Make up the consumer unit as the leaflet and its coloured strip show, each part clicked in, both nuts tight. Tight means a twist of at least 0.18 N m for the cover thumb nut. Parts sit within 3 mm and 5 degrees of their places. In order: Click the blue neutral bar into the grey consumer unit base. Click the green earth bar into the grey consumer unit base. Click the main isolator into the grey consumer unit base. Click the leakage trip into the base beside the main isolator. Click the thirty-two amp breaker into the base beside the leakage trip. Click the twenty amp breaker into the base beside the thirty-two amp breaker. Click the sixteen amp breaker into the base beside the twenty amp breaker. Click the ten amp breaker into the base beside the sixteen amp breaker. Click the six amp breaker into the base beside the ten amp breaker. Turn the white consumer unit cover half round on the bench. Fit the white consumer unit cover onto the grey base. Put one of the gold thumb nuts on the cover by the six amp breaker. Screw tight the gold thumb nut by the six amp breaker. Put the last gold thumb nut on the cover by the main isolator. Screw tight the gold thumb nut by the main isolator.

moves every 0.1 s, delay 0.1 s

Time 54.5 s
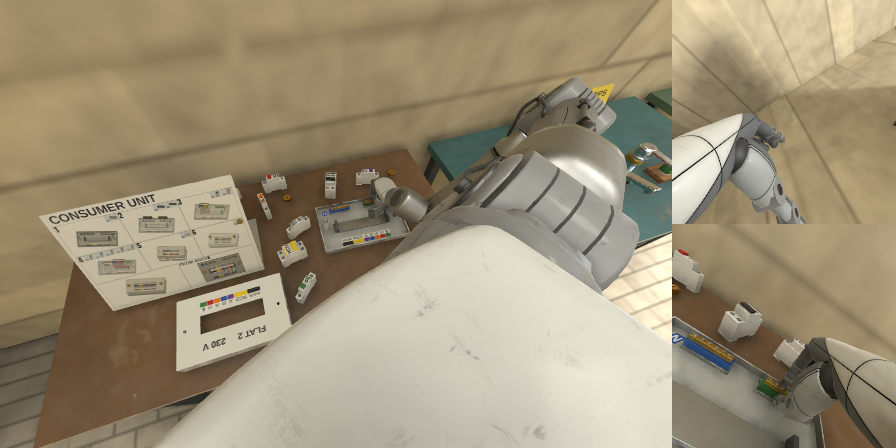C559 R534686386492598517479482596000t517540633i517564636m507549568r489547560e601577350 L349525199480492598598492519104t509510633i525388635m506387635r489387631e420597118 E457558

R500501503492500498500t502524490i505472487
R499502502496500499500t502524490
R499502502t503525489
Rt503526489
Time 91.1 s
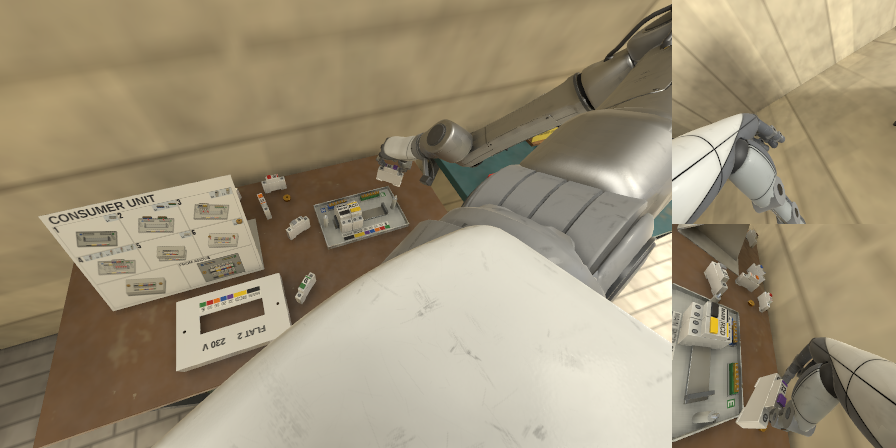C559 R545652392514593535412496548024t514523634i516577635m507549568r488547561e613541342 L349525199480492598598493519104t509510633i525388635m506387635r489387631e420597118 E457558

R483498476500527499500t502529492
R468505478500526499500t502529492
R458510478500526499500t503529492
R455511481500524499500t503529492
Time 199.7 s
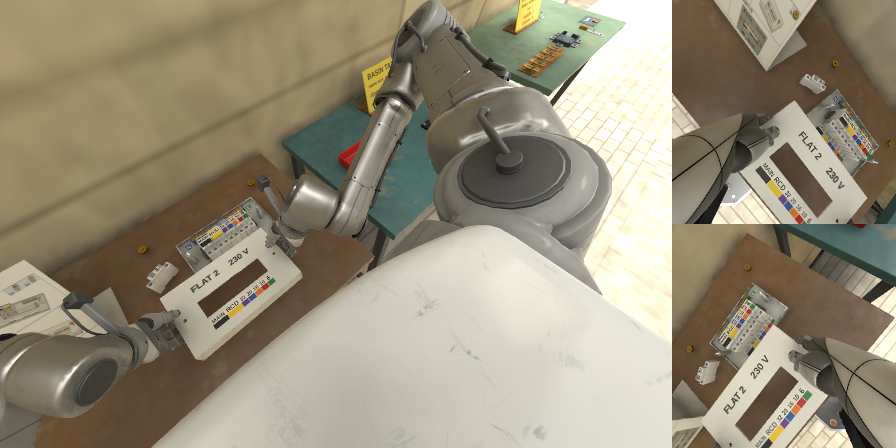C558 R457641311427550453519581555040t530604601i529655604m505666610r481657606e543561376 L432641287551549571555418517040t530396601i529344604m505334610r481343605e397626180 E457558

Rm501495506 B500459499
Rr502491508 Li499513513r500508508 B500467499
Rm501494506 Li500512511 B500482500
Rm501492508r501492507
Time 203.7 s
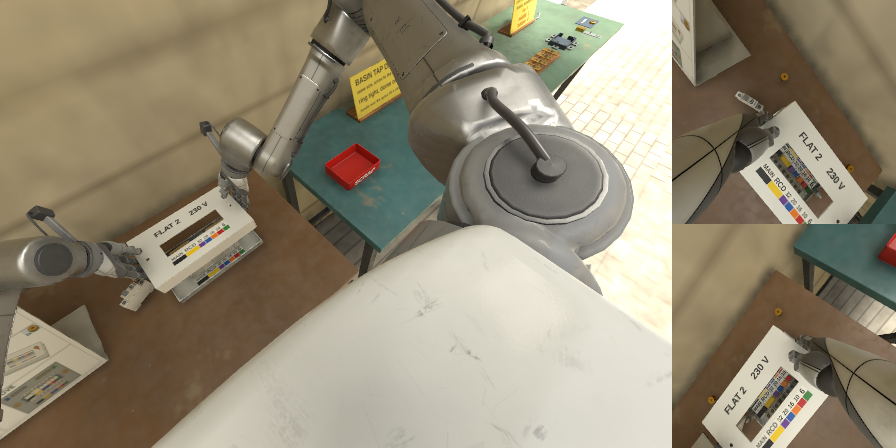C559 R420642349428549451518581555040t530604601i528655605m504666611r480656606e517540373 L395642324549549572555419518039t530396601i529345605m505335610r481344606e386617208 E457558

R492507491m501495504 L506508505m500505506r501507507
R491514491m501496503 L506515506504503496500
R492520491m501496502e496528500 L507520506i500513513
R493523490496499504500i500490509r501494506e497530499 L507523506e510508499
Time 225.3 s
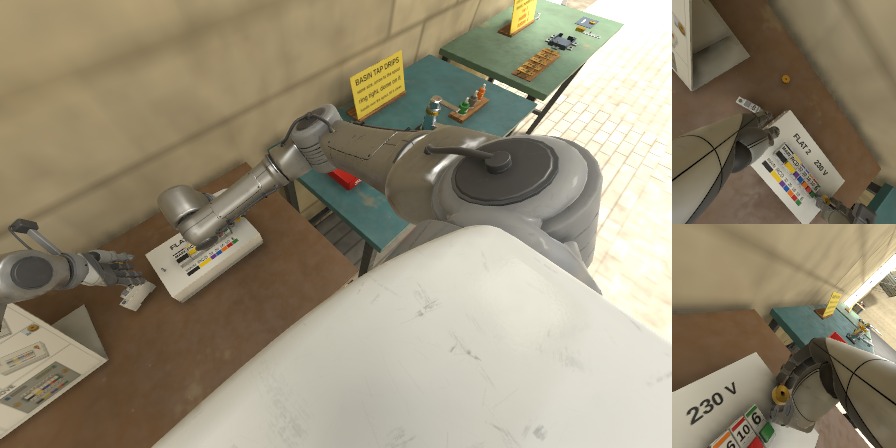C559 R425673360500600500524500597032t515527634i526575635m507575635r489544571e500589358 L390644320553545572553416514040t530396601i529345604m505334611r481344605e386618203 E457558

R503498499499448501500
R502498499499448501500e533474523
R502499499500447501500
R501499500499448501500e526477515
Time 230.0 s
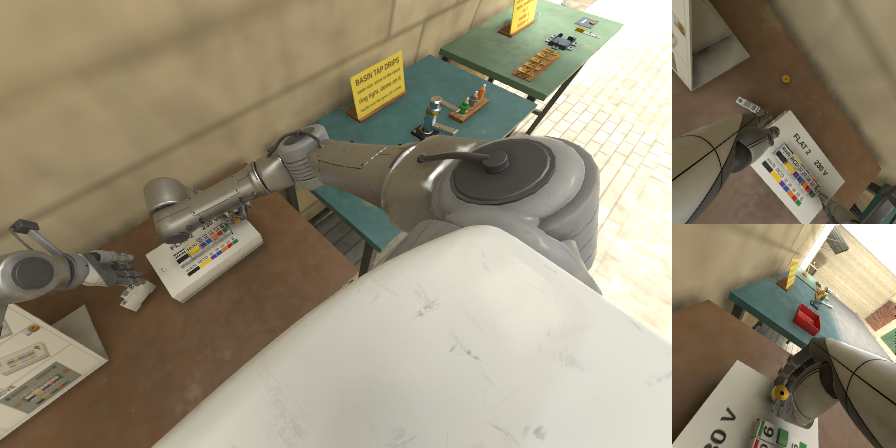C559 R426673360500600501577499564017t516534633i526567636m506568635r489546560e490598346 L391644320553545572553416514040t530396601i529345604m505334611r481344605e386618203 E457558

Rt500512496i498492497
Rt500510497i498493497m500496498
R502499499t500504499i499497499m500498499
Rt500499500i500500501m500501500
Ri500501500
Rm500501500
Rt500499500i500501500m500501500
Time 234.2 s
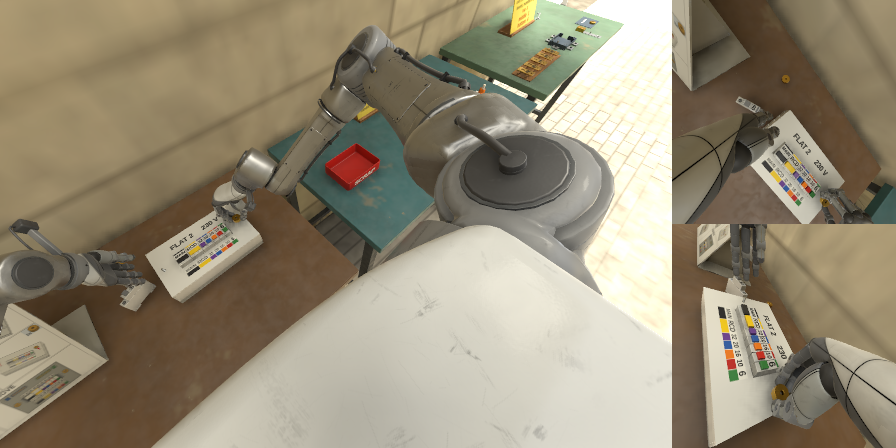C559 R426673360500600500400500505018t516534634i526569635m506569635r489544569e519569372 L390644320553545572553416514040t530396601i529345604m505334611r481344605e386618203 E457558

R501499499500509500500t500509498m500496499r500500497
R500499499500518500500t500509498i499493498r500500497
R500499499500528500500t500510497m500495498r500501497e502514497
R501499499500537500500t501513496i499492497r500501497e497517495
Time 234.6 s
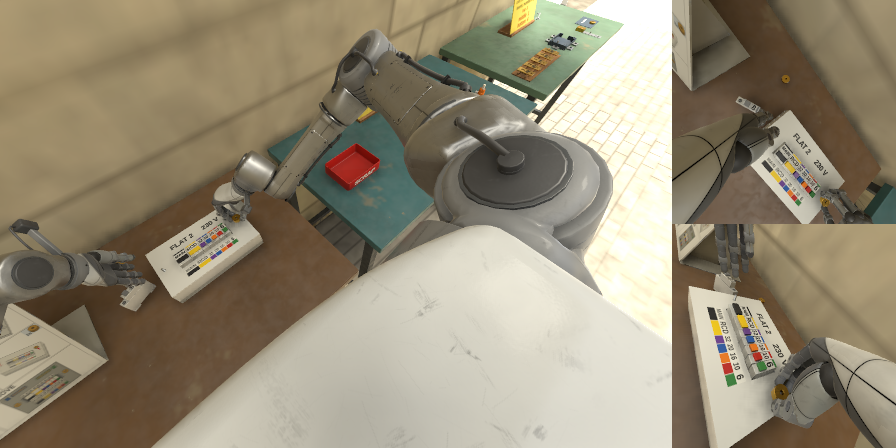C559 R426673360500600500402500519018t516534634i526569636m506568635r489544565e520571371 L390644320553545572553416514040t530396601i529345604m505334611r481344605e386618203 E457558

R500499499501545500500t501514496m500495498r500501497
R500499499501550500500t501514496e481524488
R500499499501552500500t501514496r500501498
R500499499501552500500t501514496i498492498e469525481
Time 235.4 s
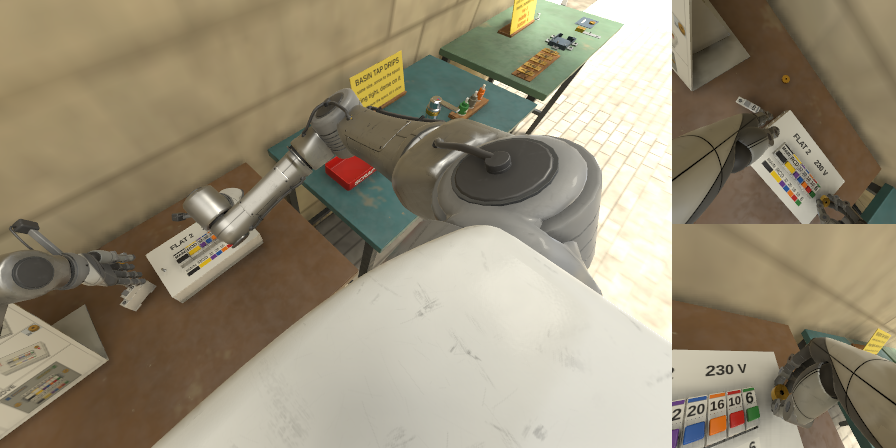C559 R426673360499600499505501600017t516534634i526568635m506567634r489546560e504590359 L390644320553545572553416514040t530396601i529345604m505334611r481344605e386618203 E457558

R501499499500544499500t501515496
R501499499500536499500t501515496
R501499500500527499500t501515496
R501499500501517499500t501514495
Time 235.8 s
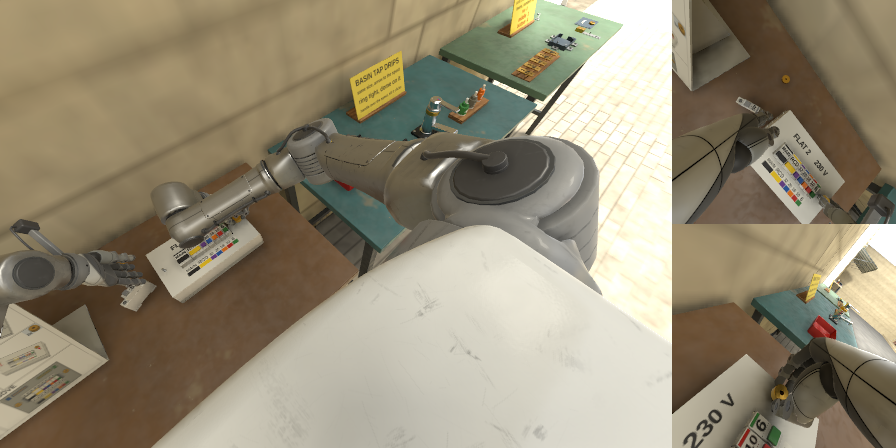C559 R426673360499600499565501576017t516535634i526568635m506567634r489547560e493598349 L390645320553545572553416514040t530396601i529345604m505334611r481344605e386618203 E457558

R502499499501508500500t500513496i499493498m500497499
Rt500510497i499494498m500498499
R502499500t500510497m500497499
Rt500512496i498493498
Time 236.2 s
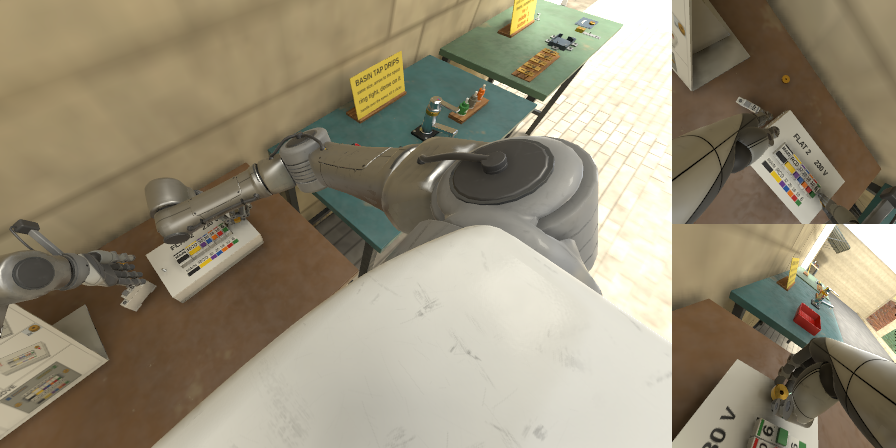C559 R426673360500600500577500564017t516534634i526568635m506567635r489547560e491599346 L390645320553545572553416514040t530396601i529345604m505334611r481344605e386618203 E457558

Rt500507498i499496499m500498499
Rt500501500i500499500m500499500
Rt500499500i500501500m500501500
Ri500501500
Ri500501500m500502500
Rt500499500i500501500
Rt499497500i500504500m500504500
Rt499494500i500505500m500505500r500498504
Ri500503500r500499505
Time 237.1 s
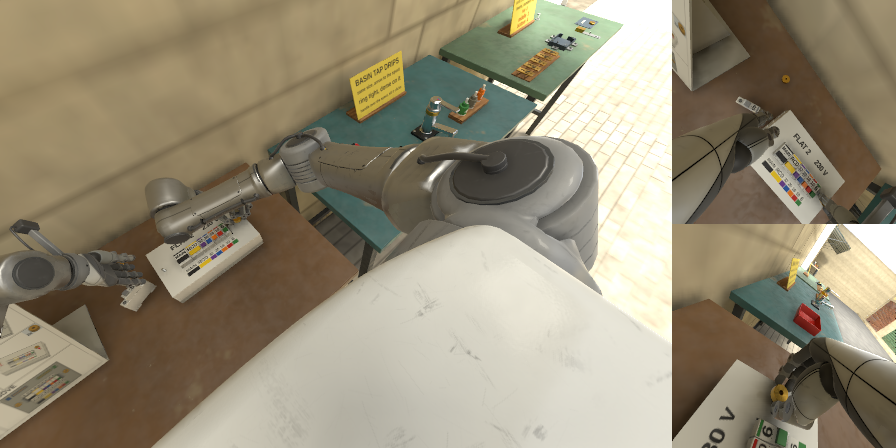C559 R426673360500600500576500565024t515531634i526571636m506570635r489547560e491599346 L390645320553545572553416514040t530396601i529345604m505334611r481344605e386618203 E457558

Rr500499506
R501499500500497500500r500499506
R501499500500490500500e503495506
R501499499500482500500r500499504
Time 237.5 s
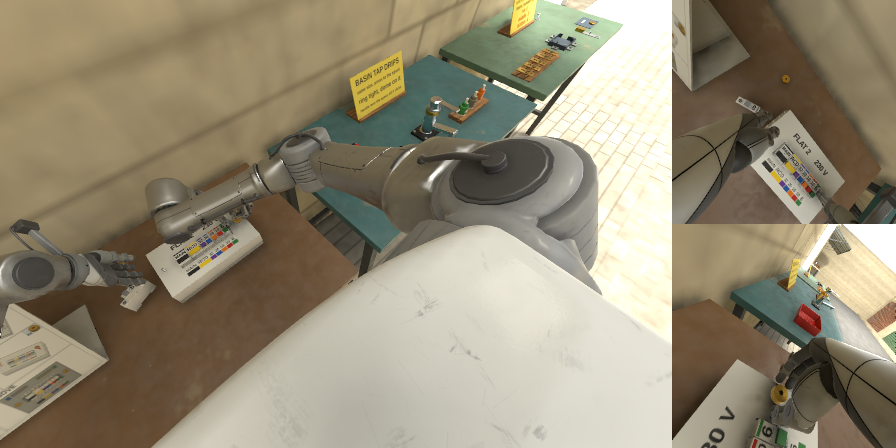C559 R426673360500600500575500566032t515526634i526575636m507574635r489545568e491599346 L390645320553545572553416514040t530396601i529345604m505334611r481344605e386618203 E457558

R501499499500473500500r500499502
R501500500500464500500e520488520
R501499500500455501500
R502499500500450501500e530478528
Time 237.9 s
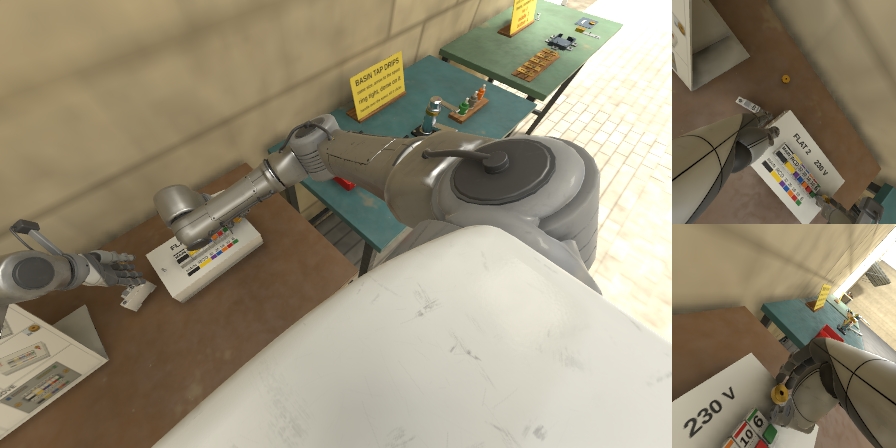C559 R426673360500600500544499590032t515526634i526575636m507574635r489544571e497595353 L390645320553545572553416514040t530396601i529345604m505334611r481344605e386618203 E457558

R502499499500449500500
R502499499499448500500e532475524
R501498500499448501500
R502498500499448501500e530474519
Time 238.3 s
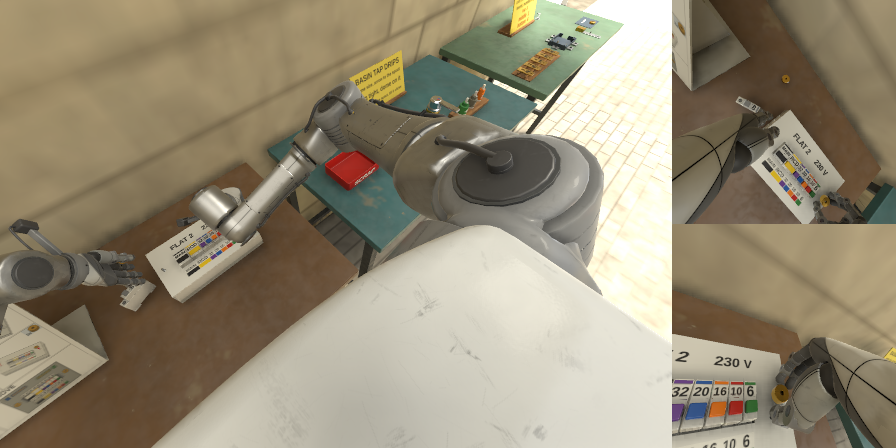C559 R426673360501600501469499595032t515526634i526575636m507574635r489543571e509585364 L390644320553545572553416514040t530396601i529345604m505334611r481344605e386618203 E457558

R502499500499448501500
R501499500499451501500e517478511
R501499501499456501500
R500499501499464501500
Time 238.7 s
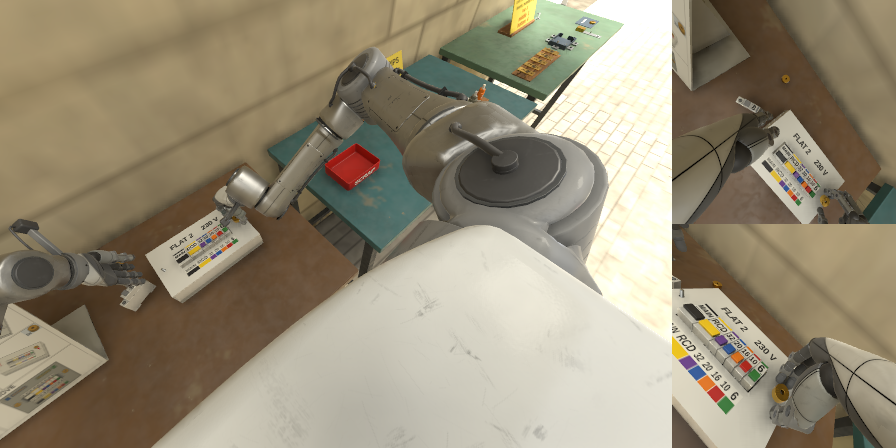C559 R426673360501600501412500547032t515526634i526575636m507574635r489543571e519575370 L390644320553545572553416514040t530396601i529345604m505334611r481344605e386618203 E457558

R500499501499474501500
R500499500499483500500
R500499500499491500500
hold
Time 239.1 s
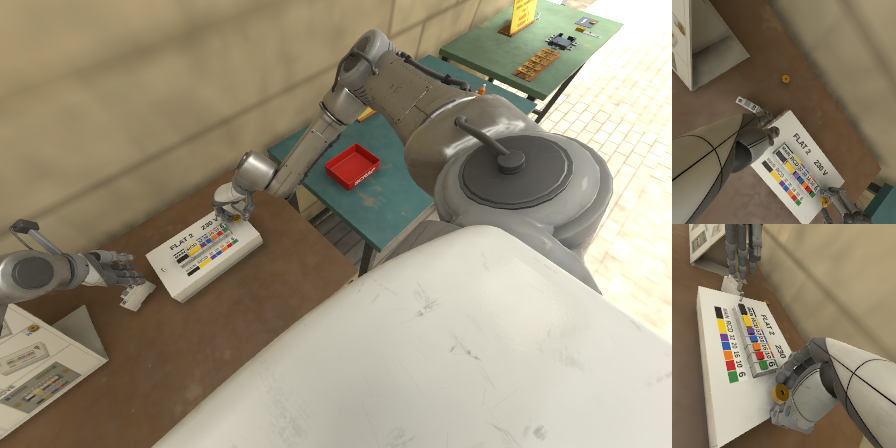C559 R426673360500600501400500507032t515526634i526575636m507574635r489543571e520569372 L390644320553545572553416514040t530396601i529345604m505334611r481344605e386618203 E457558

hold
hold
Rt500503500i499496500m500498501
Rt501505500i499494499m500496500
Ri500494500m500495500
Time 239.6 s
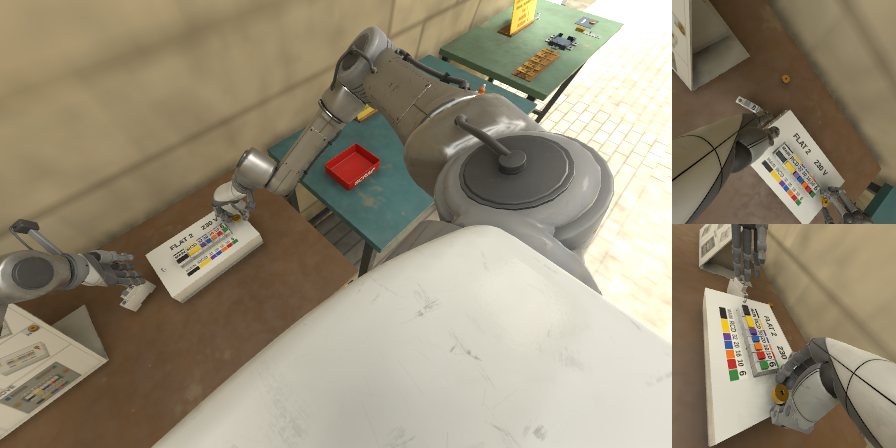C559 R426673360500600500400500504031t515527634i526574636m507574635r489543571e519569372 L390644320553545572553416514040t530396601i529345604m505334611r481344605e386618203 E457558

Rt501504500i500495500m500495500
Rt501504500i500501500m500495500
Rm501500500
Rt500502499i500496499m500498499
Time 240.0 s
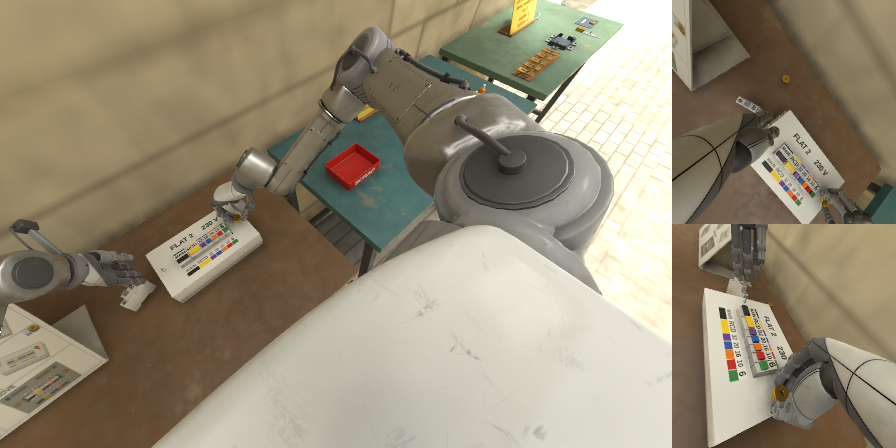C559 R426673360500600500400500504020t516533634i526570636m507569636r489543571e519569372 L390644320553545572553416514040t530396601i529345604m505334611r481344605e386618203 E457558

R501500498t500507498i499492499m500495498r500500497
Rt500507498
Rt500509498m500494498r500500497
R501499499500503500500t501510497i499494498r500500497
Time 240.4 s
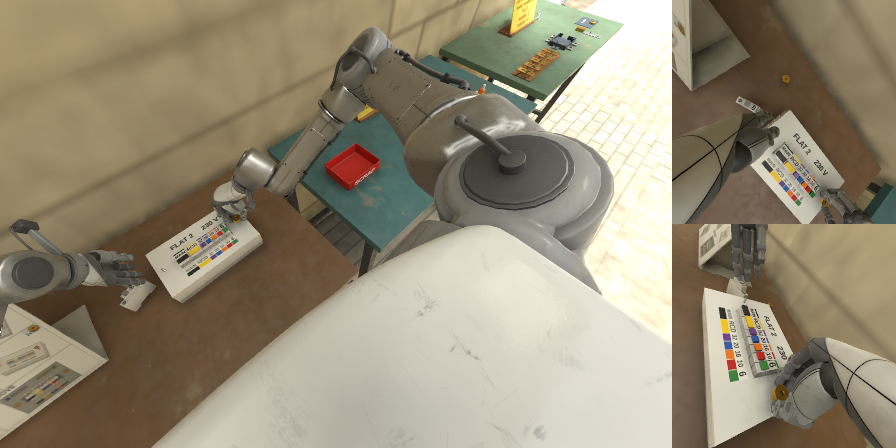C559 R426673360500600500400500504018t516533634i526567636m507568635r489543568e519569372 L390644320553545572553416514040t530396601i529345604m505334611r481344605e386618203 E457558

R502499499500510500500t501512497i499493498m500494498r500500497
R502499499500519500500t501513496i499492497m500493497r500500497e503508499
R501499499500528500500t501513496r500501497
R500499498500536500500t501512496r500501497
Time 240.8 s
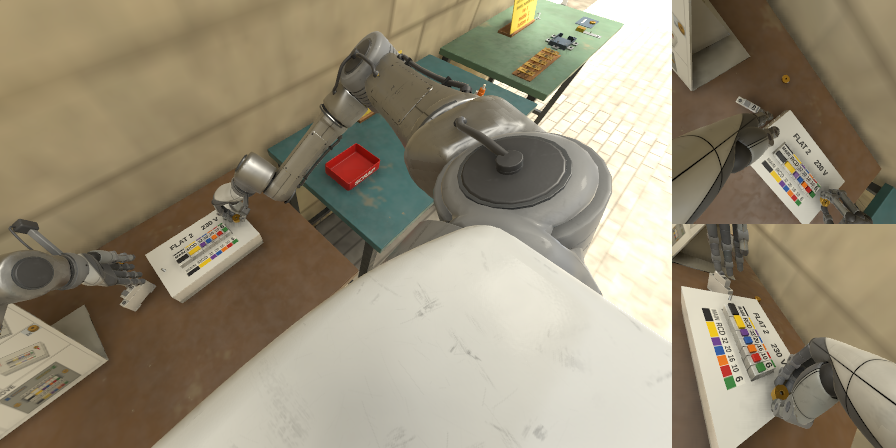C559 R426673360500600500403500525017t516534634i526567635m507568635r489544565e521571371 L390644320553545572553416514040t530396601i529345604m505334611r481344605e386618203 E457558

R501499498501545500500t501513496r500501497e490523491
R501499498501551500500t501513496r500501498
R500499498501552500500t501512496m499493497e473525484
R500499498501552500500t501512496r500502499
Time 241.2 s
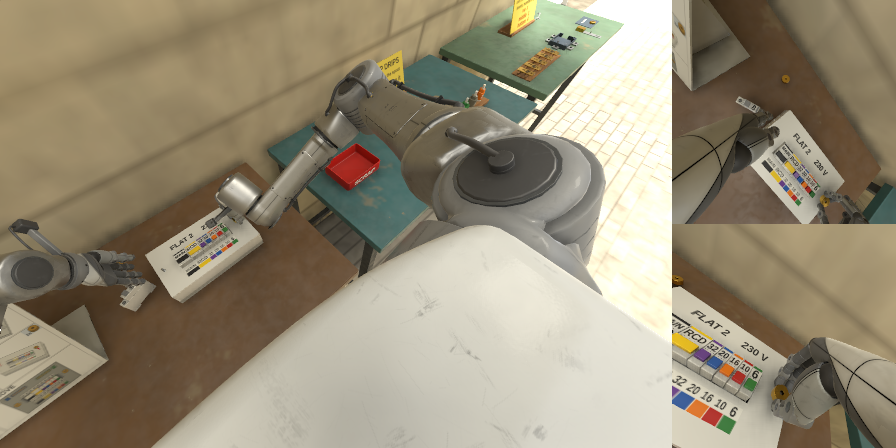C559 R426673360499600499449500586017t516534633i526567635m507568635r489545561e514583366 L390644320553545572553416514040t530396601i529345604m505334611r481344605e386618203 E457558

R500499499501553499500t501512497e465524477
R500499499500553499500t501512497
R500499499501553499500t501513496m500494498e465522472
R501499499501550499500t501513496
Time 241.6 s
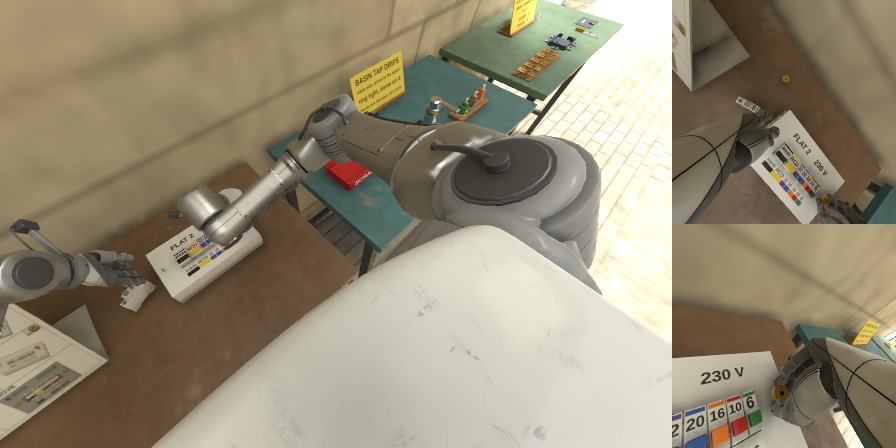C559 R426673360499600499515501599017t516534634i526567635m506567635r489547560e505591359 L390645320553545572553416514040t530396601i529345604m505334611r481344605e386618203 E457558

R501499499501544499500t501513496
R501499499500536499500t501513496e476510479
R501499499500527499500t501513496
R501499499501518500500t501513496
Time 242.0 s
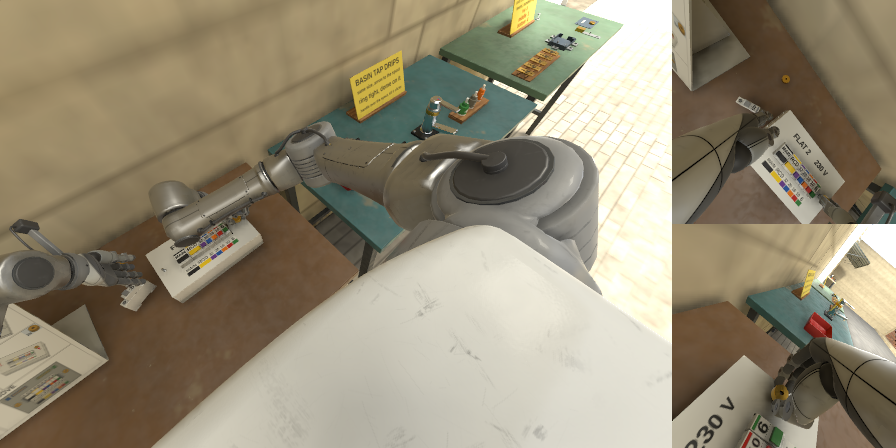C559 R426673360500600499569501572017t516534634i526567635m506567635r489547560e493598349 L390644320553545572553416514040t530396601i529345604m505334611r481344605e386618203 E457558

R502499499501509500500t501512496
Rt501512496
Rt501513496m500495498
Rt501513496
Rt500508498i499495499m500497499
Rt500501500i500499500m500499500
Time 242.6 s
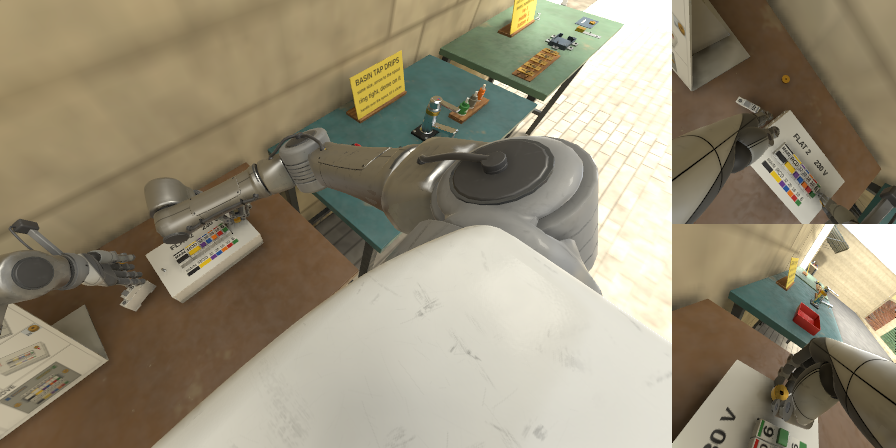C559 R426673360500600500577500564018t516533634i527568636m506567635r489547560e490599346 L390644320553545572553416514040t530396601i529345604m505334611r481344605e386618203 E457558

Rt500499500i500501500m500501500
hold
Rt500499500i500501500m500501500
Rm500501500
Rt499496500i500504500m500504500
Rt499495500i499506499m500505500r500498504
Rm500505500r500499505
Ri499502500r500499506
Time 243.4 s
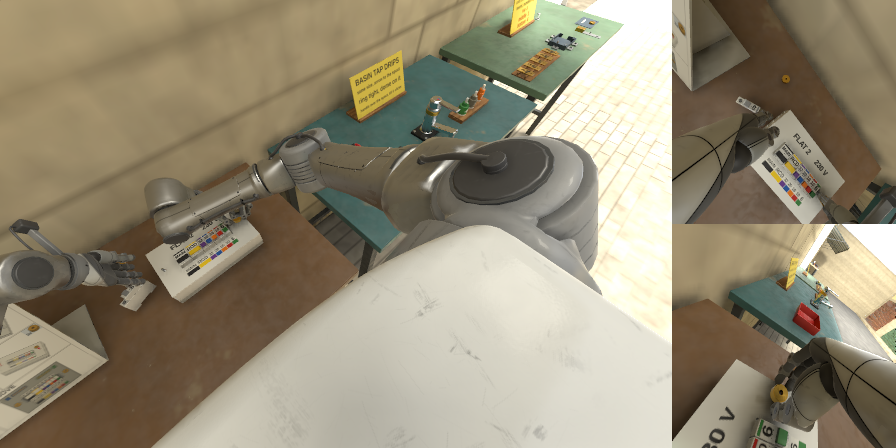C559 R426673360500600500577500564027t515529634i527573635m506572635r489546561e490599346 L390644320553545572553416514040t530396601i529345604m505334611r481344605e386618203 E457558

R501499500500497500500r500499506
R501499500500490500500
R501499499500481500500r500499503
R501499499500472500500r500499502e515490516
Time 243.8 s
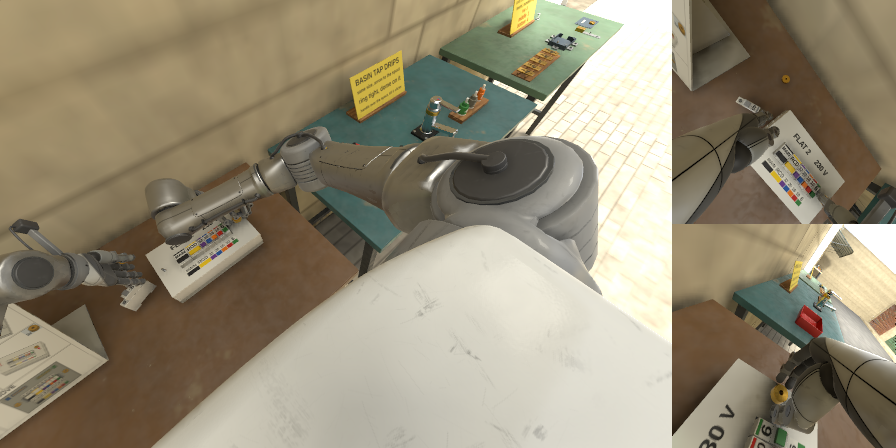C559 R426673360500600500572500569032t515527634i526575635m506575635r489544569e492599347 L390644320553545572553416514040t530396601i529345604m505334611r481344605e386618203 E457558

R501499500500464501500
R502499500500456501500
R502499500500451500500e529479527
R502499500500449500500
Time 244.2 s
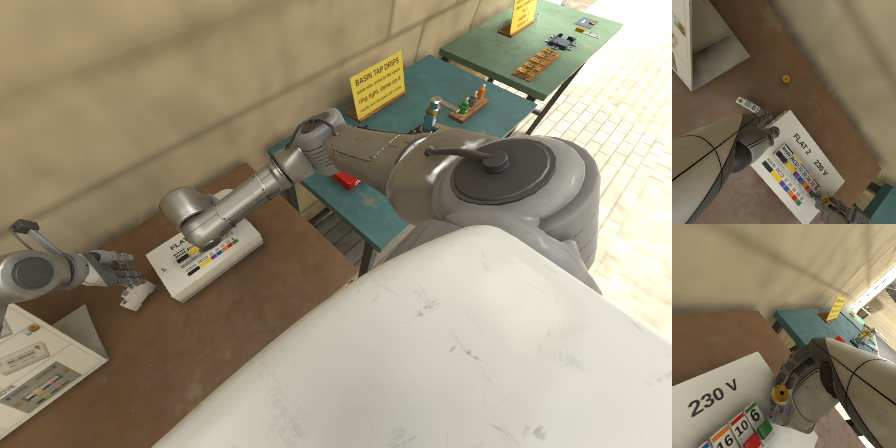C559 R426673360500600501527499596032t515527634i526575635m506575635r489543571e500594355 L390644320553545572553416514040t530396601i529345604m505334611r481344605e386618203 E457558

R502499500499448500500e533474525
R502499500499448501500
R501498500499448501500e530473519
R501499500499448501500
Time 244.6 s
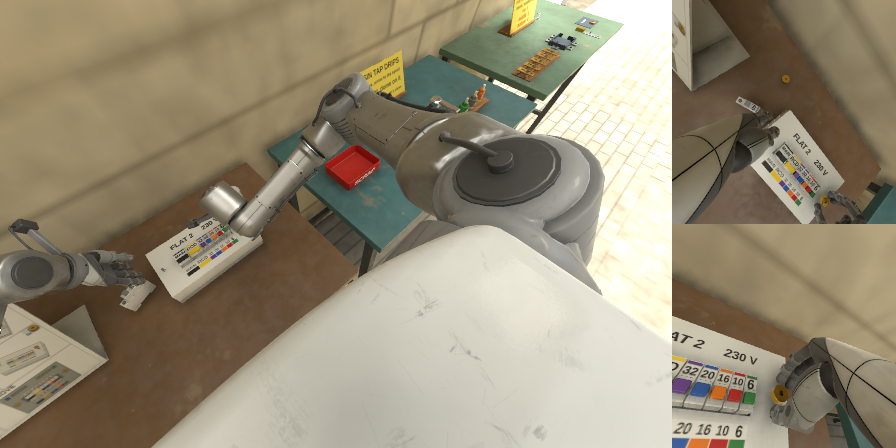C559 R426673360501600501452500588032t515527634i526575635m506575635r489543571e513583366 L390644320553545572553416514040t530396601i529345604m505334611r481344605e386618203 E457558

R501499501499451501500e519476512
R502500500499457501500
R500499500499464501500
R500499501499473501500
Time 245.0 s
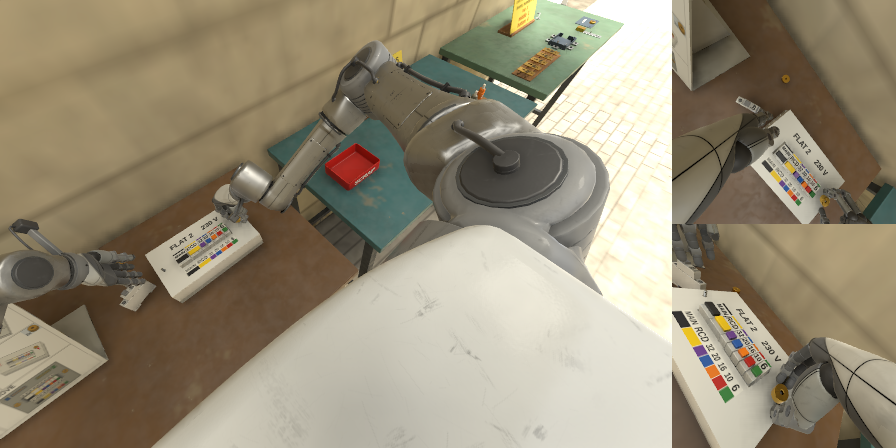C559 R426673360500600501406500534032t515527634i526575635m506575635r489543571e521573371 L390644320553545572553416514040t530396601i529345604m505334611r481344605e386618203 E457558

R500499501499483500500
R500499500499492500500
hold
hold
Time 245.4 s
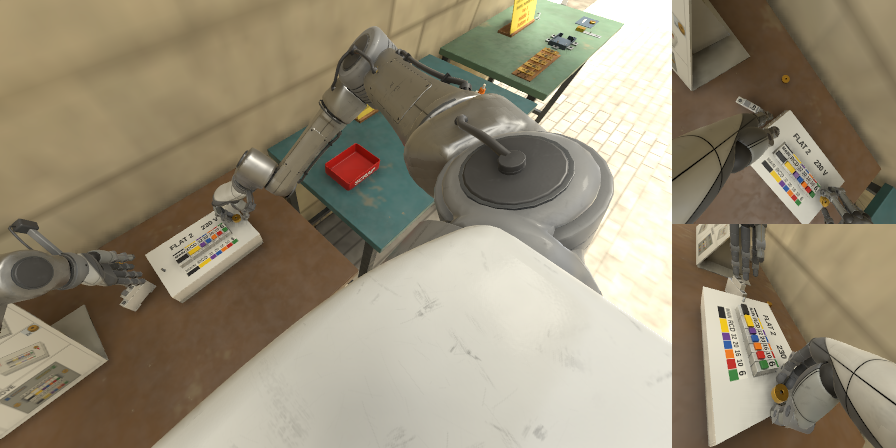C559 R426673360500600500400500505032t515527634i526575635m506575635r489543571e520569372 L390644320553545572553416514040t530396601i529345604m505334611r481344605e386618203 E457558

Rm500499500
Rt500503500i500496500m500496500
R500499499t501504500m500495500
Ri500495500m500495500
Rt500503500i500495500m500495500
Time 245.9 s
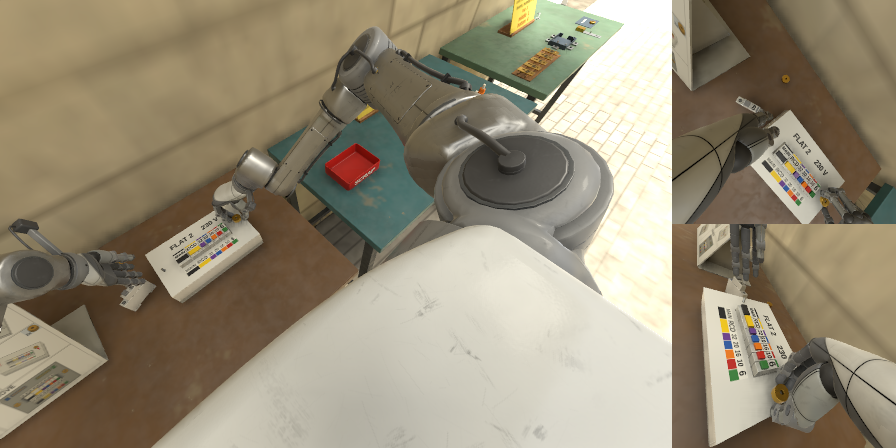C559 R426673360500600500400500505026t515529634i526572635m506571635r489543571e520569372 L390644320553545572553416514040t530396601i529345604m505334611r481344605e386618203 E457558

Rt500503500i500495500m500499500
Ri499500500m500501500
Rt500503501i500501500
Rt500503499i500496499m500497499
Rt500508498i499492498m500493498r500500497
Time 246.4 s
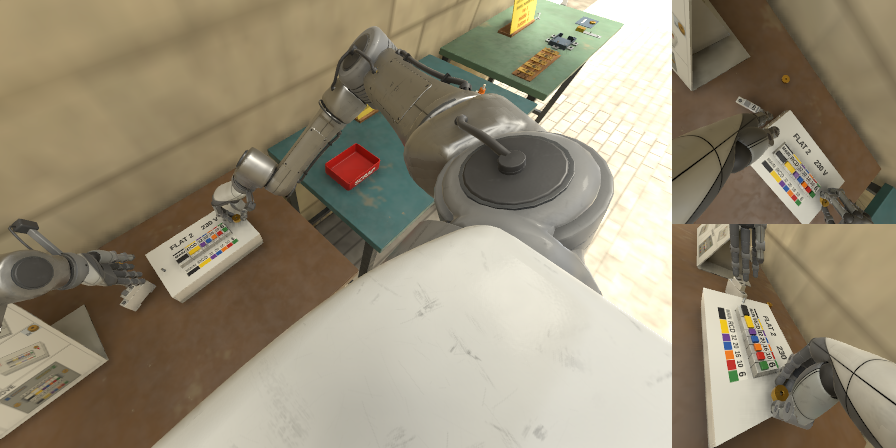C559 R426673360500600500400500506021t516533635i526570636m506570636r489543571e520569372 L390644320553545572553416514040t530396601i529345604m505334611r481344605e386618203 E457558

Rt501513495i498490497m500490496
Rt500511497m500493498r500500497
Rt500508497i499494498m500495498r500500497
R501499499500506500500t500508498r500500497
R501499499500514500500t500509497r500500497
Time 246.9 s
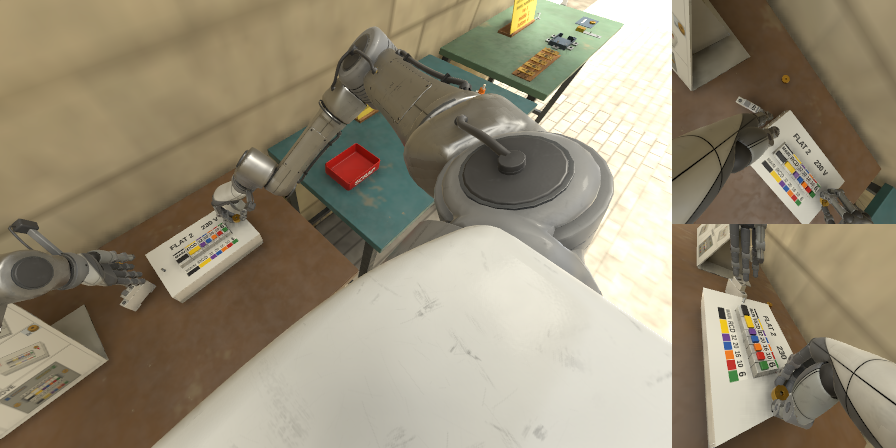C559 R426673360500600500400500509018t516534634i526567635m506568635r489544566e520570372 L390644320553545572553416514040t530396601i529345604m505334611r481344605e386618203 E457558

R501499499500524500500t500511497i499493498r500501497e502513497
R501499499500532500500t500512496m500494497r500501497
R501499499501541500500t500513496i499492498r500501497e494520493
R501499499501548500500t500513496r500501498
